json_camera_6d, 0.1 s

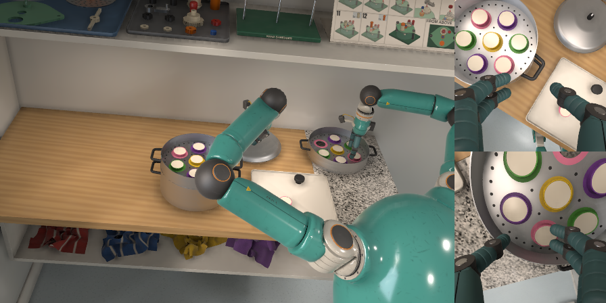R 470 -7 1753, -9 78 61, 29 -57 77, 54, tips 0 -36 146, 12 35 147, -12 35 147. L 54 -23 1444, -29 47 83, 87 -22 43, 53, tips 0 36 145, 12 -34 146, -12 -34 147. Base. Camera 1097, 10 -79 -61
{"right": {"position": [0.470, -0.007, 1.753], "rotation": [-0.954, -0.245, 0.174, 0.287, -0.569, 0.770], "gripper": 0.054, "thumb": [0.000, -0.036, 0.146], "index": [0.012, 0.035, 0.147], "middle": [-0.012, 0.035, 0.147]}, "left": {"position": [0.054, -0.023, 1.444], "rotation": [-0.391, -0.852, 0.348, 0.873, -0.224, 0.434], "gripper": 0.053, "thumb": [0.000, 0.036, 0.145], "index": [0.012, -0.034, 0.146], "middle": [-0.012, -0.034, 0.147]}, "base": [0.000, 0.000, 0.000]}

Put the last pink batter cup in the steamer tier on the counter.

{"right": {"position": [0.426, 0.012, 1.716], "rotation": [-0.843, -0.387, 0.375, 0.531, -0.482, 0.697], "gripper": 0.055, "thumb": [0.000, -0.037, 0.146], "index": [0.012, 0.035, 0.147], "middle": [-0.012, 0.036, 0.147]}, "left": {"position": [0.054, -0.023, 1.444], "rotation": [-0.391, -0.852, 0.348, 0.873, -0.224, 0.433], "gripper": 0.053, "thumb": [0.000, 0.036, 0.145], "index": [0.012, -0.035, 0.146], "middle": [-0.012, -0.035, 0.147]}, "base": [0.000, 0.000, 0.000]}
